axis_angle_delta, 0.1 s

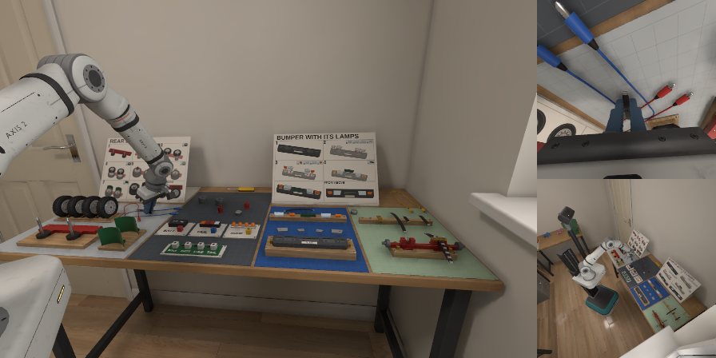R 333 599 18, -31 39 -87, -79 -61 1, 9. Base. Camera 366 -408 425, 42 85 -32, 89 -46 -4

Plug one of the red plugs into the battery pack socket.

position: 0.0 0.0 0.2; gripper: 0.0
